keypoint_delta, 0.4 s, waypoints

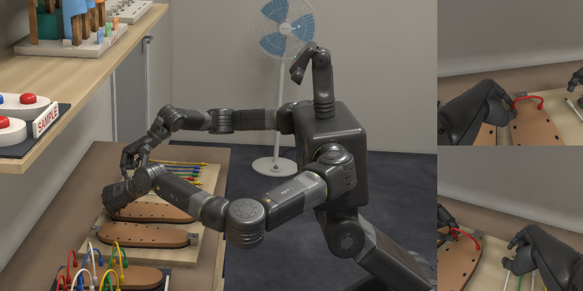R -248 826 1800, -5 88 -47, -99 0 11, 9, tips 15 30 124, 15 65 125, 6 44 75, -10 40 66, -21 39 60. L -267 843 1631, -2 82 58, 100 0 4, 0, tips 16 -36 124, 16 -57 126, 6 -45 63, -10 -43 56, -22 -42 51. Base. Camera 911, 1 37 93, 100 -3 0

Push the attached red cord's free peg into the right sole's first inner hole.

R500500500505500499496500500t500500500i500501500m500500500r500500500l500500500 L500509500t502484494i503516494m500500500r500500500l500500500 B500500500
